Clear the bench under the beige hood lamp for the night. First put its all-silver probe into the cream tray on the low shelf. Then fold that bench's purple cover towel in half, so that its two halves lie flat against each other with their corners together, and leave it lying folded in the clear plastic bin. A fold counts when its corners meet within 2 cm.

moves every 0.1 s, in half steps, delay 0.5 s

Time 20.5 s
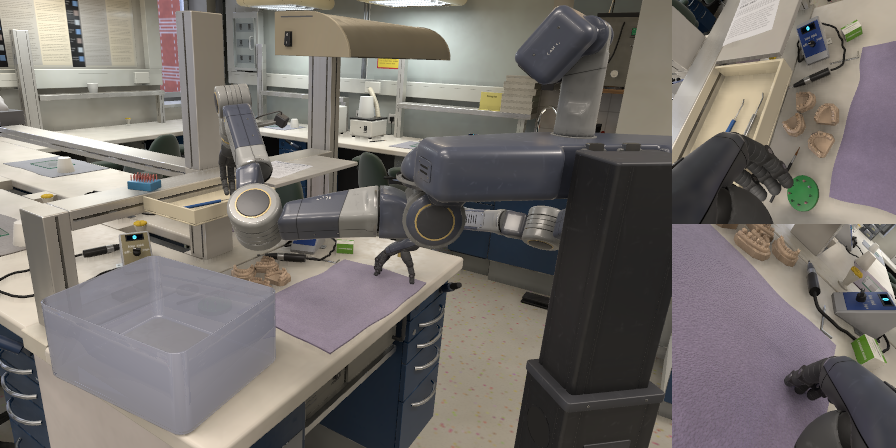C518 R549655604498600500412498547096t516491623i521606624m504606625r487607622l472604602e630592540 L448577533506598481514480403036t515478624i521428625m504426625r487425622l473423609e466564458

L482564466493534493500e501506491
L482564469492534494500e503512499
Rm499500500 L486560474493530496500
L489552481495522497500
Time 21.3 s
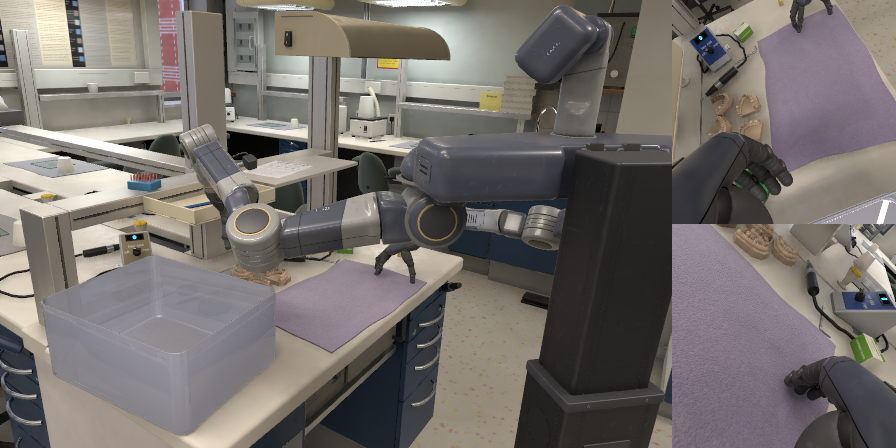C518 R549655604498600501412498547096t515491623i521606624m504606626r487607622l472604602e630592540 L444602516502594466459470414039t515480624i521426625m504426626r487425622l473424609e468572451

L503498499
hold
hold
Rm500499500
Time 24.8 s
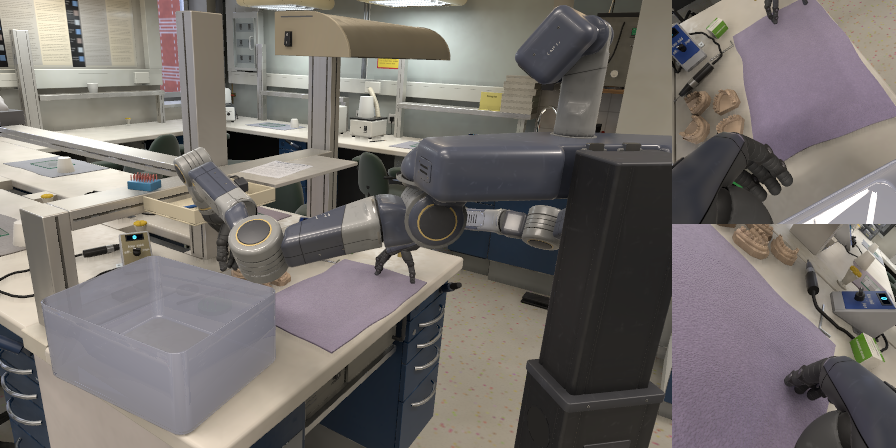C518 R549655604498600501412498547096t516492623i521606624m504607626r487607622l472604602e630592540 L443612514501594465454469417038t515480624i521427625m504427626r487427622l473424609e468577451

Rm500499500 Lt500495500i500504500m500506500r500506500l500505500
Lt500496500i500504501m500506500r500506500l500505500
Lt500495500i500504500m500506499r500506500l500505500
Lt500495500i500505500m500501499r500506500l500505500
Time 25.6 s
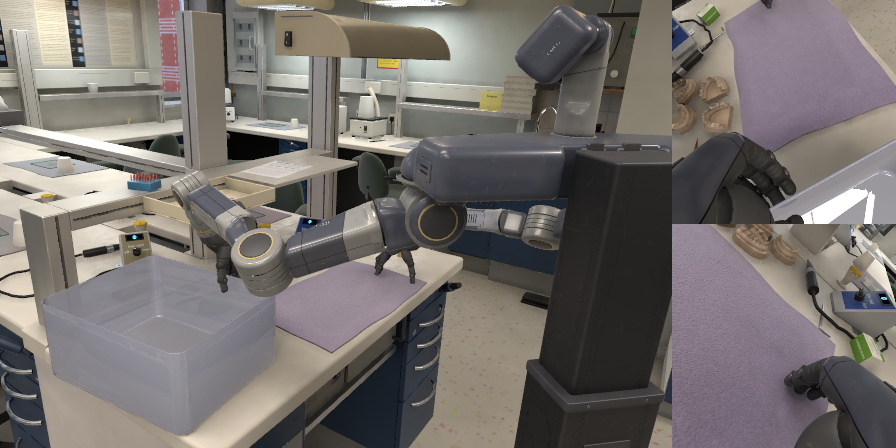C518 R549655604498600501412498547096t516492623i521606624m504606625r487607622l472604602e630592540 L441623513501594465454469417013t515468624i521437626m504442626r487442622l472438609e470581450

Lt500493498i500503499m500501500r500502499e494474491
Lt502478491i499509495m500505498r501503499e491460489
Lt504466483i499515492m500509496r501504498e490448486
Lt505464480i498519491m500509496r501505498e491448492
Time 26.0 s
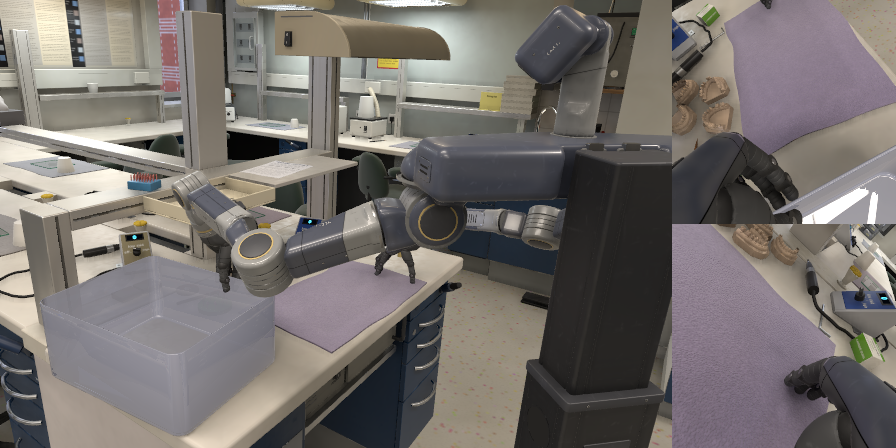C518 R549655604498600501412498547096t516492623i521606624m504606625r487607622l472604602e630592540 L441623512501594465454469417006t515464625i521443626m504443625r487446623l472444609e470581449

Li498519491e493448496
Le495446497
Le495450504
Rt500501500 Lr501506498e498458503
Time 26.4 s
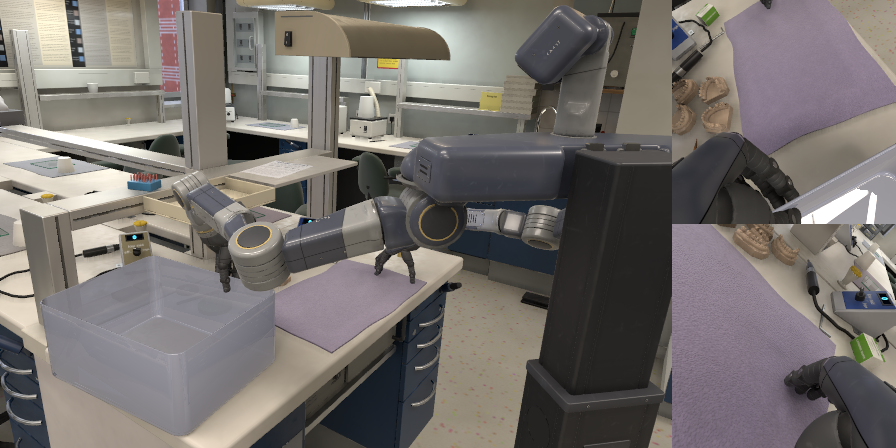C518 R549655604499600501412498547096t515492623i521606624m504606625r487607622l472604602e630592540 L441623512501594465454469417001t515461624i521446625m504444625r487445622l472447609e469576448

hold
hold
Rm501500500
hold
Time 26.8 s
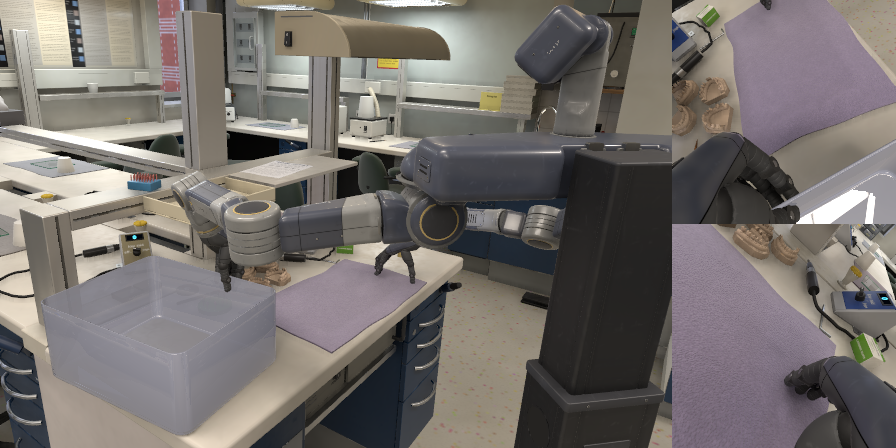C518 R549655604498600501412498547096t515492623i521606624m504606625r487607622l472604602e630592540 L441623513501594465454470416000t515459623i521446625m503444625r488445621l472447609e467565445

hold
Lt506467481m501509495r501506497
R504496498t499503501i500498501m500497501r500498500l500499501 L510496499
R504474498 L527496499
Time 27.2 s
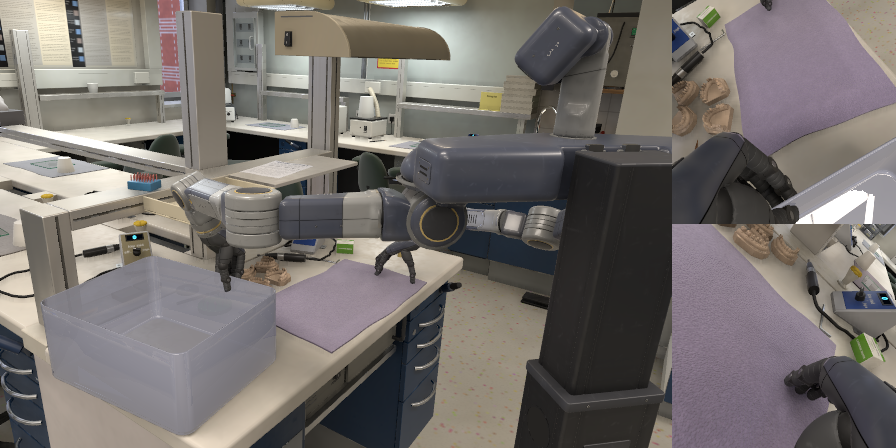C518 R549655604499600501412498547096t516491623i521606624m504606625r487607622l472604602e630593540 L441623512501594466454470416000t514459623i520446625m503444625r488445622l472447609e467560445

R502456494500498500500m499496500 L547496495
R498452484502490501500t500498500m499499499 L565496493
R495464472502482501500t500496500m500501500 L576496491e505492467
R488480463502474501500 L579496490e507486471
R486492457504466501500m500501500 L577498489499500502500e507488476
R483500453504462501500 L577498489499504502500e506492480
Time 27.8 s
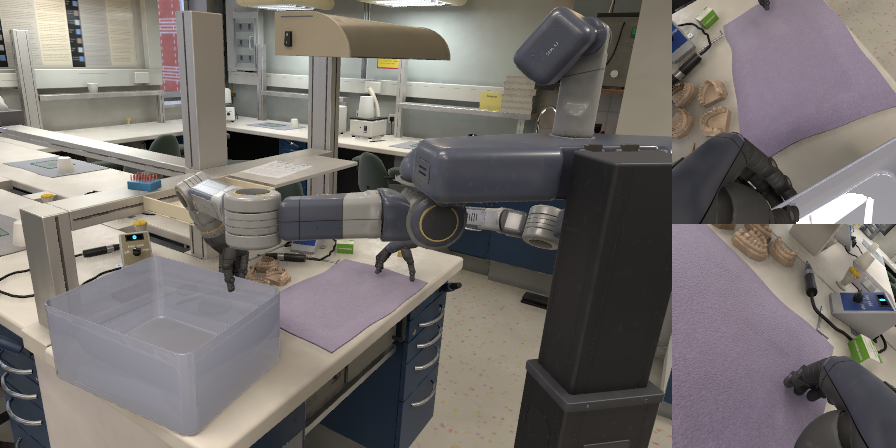C518 R549652604499600501412499547096t515494624i521604625m504604626r488605622l472603603e631592540 L445623513501594465454470416000t514459623i520446625m503445624r488446621l472447609e467560444

R483498453503464502500 L578496487499508502500
R482498452502464501500 L579498486499510502500
R482498452503464499500e482494498 L579496483499510502500
R482498452504464501500e482494498 L576496483499510502500
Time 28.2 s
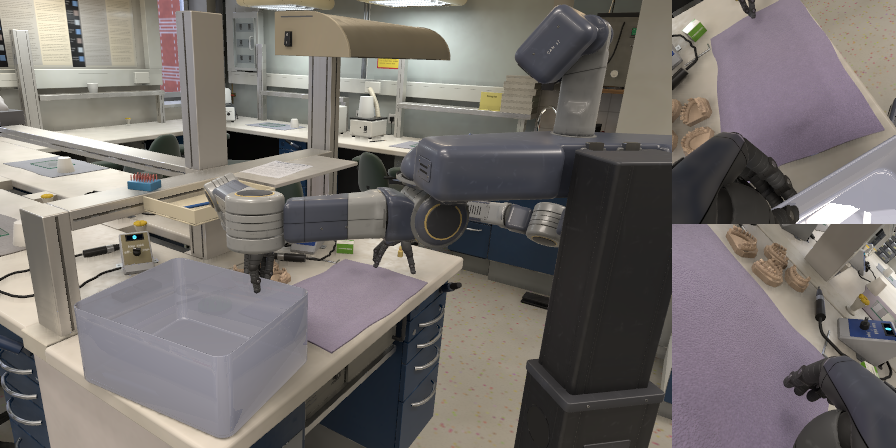C518 R547646598498600502406498533096t515490624i521604625m504604626r488605622l472603603e633591541 L461623511501594466454470417000t515459623i520446625m503445624r488446621l472447609e469558436

R483498453503464502500e481498497 L568498485499508502500
R483500453503464502500 L551498488499506502500t506467482r500505498
R482500454504464501500 L534496492499504502500
R483500453503462499500 L518496495
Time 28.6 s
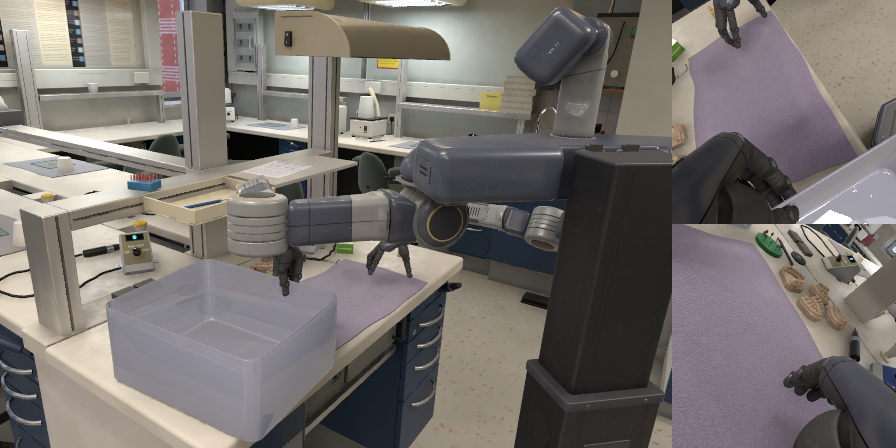C518 R542646587497600504400497502096t515490624i521604625m504604625r488605622l472603603e631592540 L479623508498594466448470420000t515459623i520446625m503445624r488446621l472447609e471557430

R483498453502464501500
R483498453503464502500
R483498453504464501500 L503498499
R482498454504464501500
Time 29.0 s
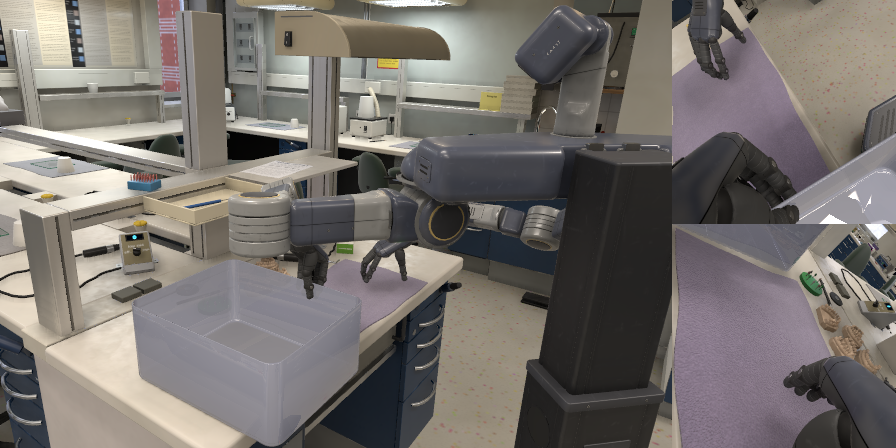C518 R538646578495600506403496478096t515490624i521604625m504604625r488605622l472603603e629592540 L490623506496594466444470423000t515459623i520446625m503445624r488446621l472447609e472557428

R482498454503464502500 L503496499499500502500
R484498456502466501500
R486498459502470501500
R491498470503478499500 L502498497499500502500
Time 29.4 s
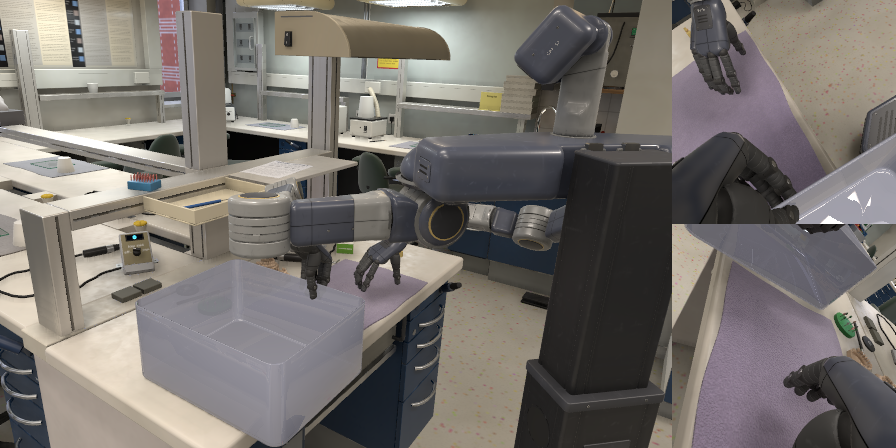C518 R533646567492599507414497449096t515490624i521604625m504604625r488605622l472603603e622592538 L491623505496594466444470423000t515459623i520446625m503445624r487446621l472447609e472557428

R496498481503486499500
Lt506468483m502509495
R503500495
hold
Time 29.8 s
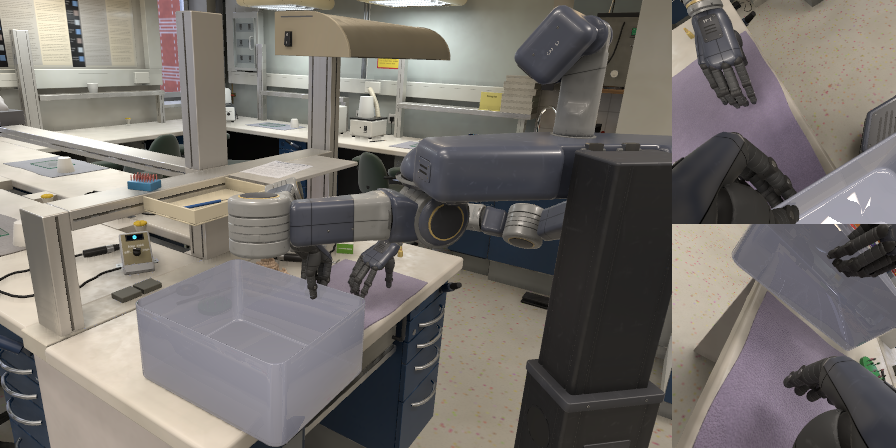C518 R529646559490599507428497430096t515490624i521604625m504604625r488605622l472603603e616590536 L491623506497594466444470423000t515459623i520446625m503445624r487446621l472447609e472557428

hold
hold
hold
R505496496
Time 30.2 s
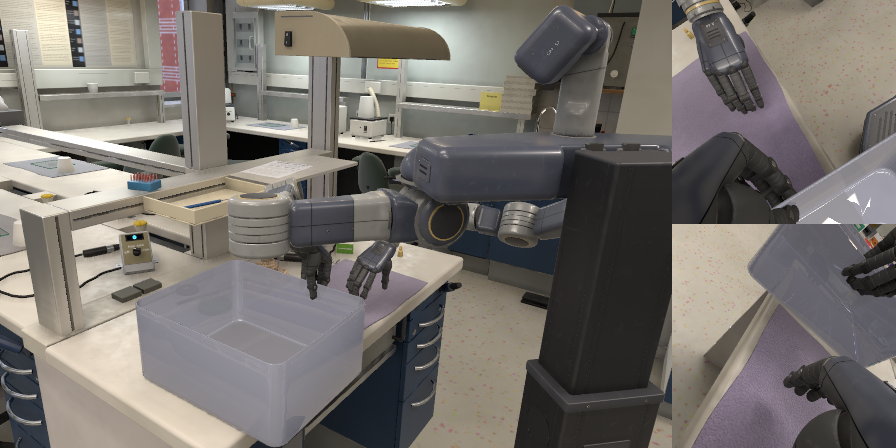C518 R528646556489599507435498424096t515490624i521604625m504604625r488605622l472603603e613589535 L491623505497594466444470423000t515459623i520446625m505445624r487446621l472447609e472557428

hold
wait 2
Lt503480492i500512495m500505498r501504498
Lt500496499i500502499m500501500r500501500
Lt500501500i500499500m500499500r500499500l500499500
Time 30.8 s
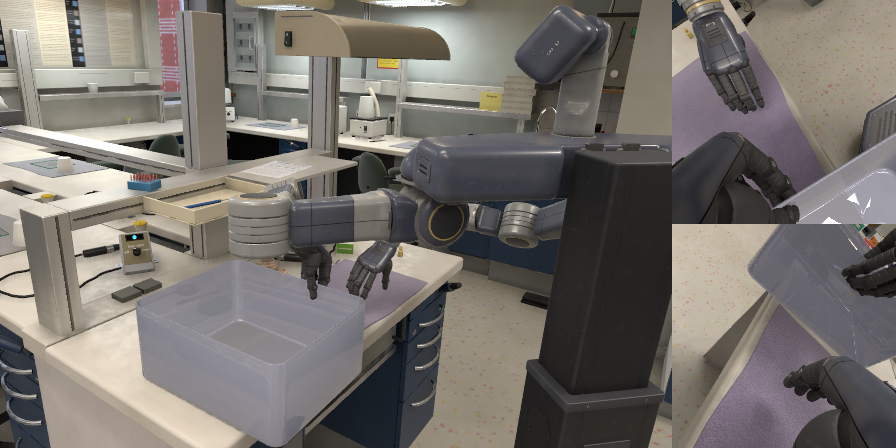C518 R528646556489599507435498424096t515490624i521604625m504604625r488605622l472603603e613590535 L491623505497594466444470423000t515459623i520446625m505445624r487446621l472447609e472557428

Lt500502500i499497500m500497500r500497500l500497500
Lt500503500i500496500m500496500r500496500l500495500
Lt500507499i500493500m500493500r500492500l499492500
L503498499t500515500i500486500m500485501r500488500l500484500
Lt500522500i500479500m499480501r500485500l500478500
Lt500526501i501475500m499477501r500480501l500474500
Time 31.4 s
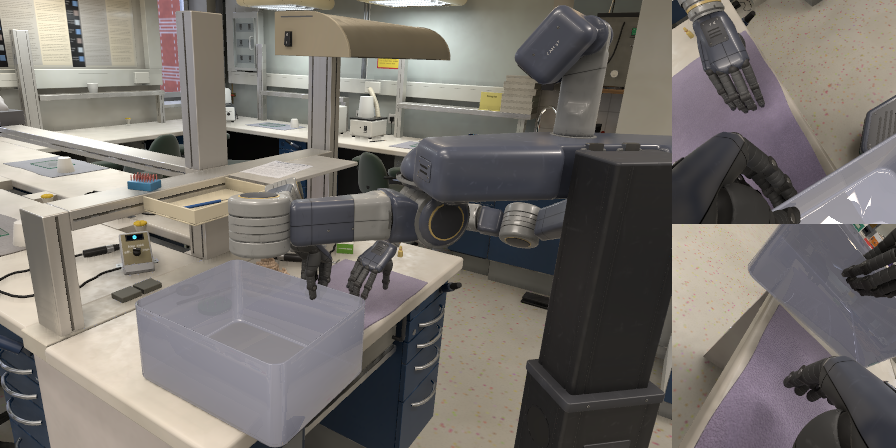C518 R528646556489599507435498424096t515490624i521604625m504604625r488605622l472603603e613590535 L491623505496594466444470423003t515462624i520444625m505444624r487444621l472446609e472557428

Lt500528500i501474500m499474500r500476501l500475497
Lt501523500i501475499m500475500r500472500l501481495
Lt501516499i500484499m500483500r500479499l501489495
Lt500509499r500487499l500492496
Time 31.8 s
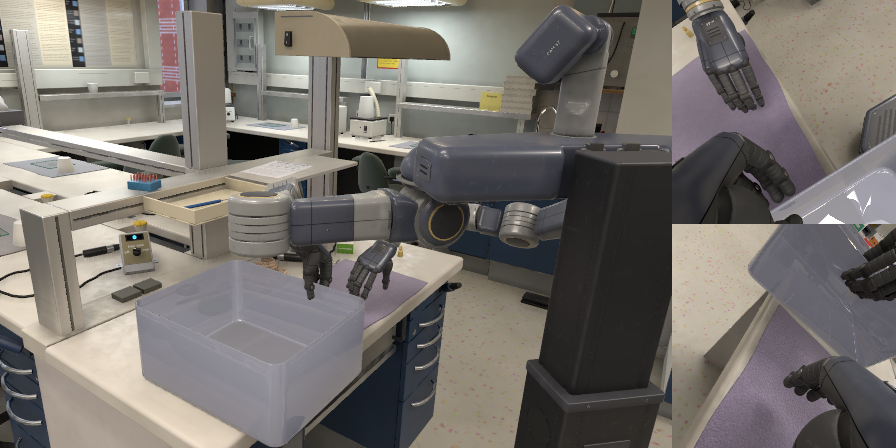C518 R528646556489599507435498424096t515490624i521604625m504604625r488605622l472603603e613590535 L491623505496594465444469423032t514476624i520429625m505428625r487432621l472429610e472557428

hold
Lt500502500
hold
hold
